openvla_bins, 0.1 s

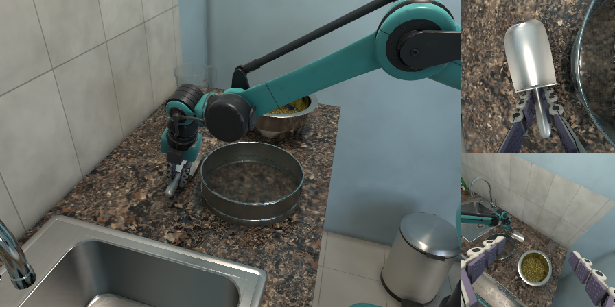R 314 -509 781, -87 42 27, -8 -64 76, 116. L -136 62 914, -18 63 76, 95 30 -2, 16. Camera 599, 1 -82 -57

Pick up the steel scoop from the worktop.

128 128 128 128 128 128 255 128 126 127 127 128 129 0
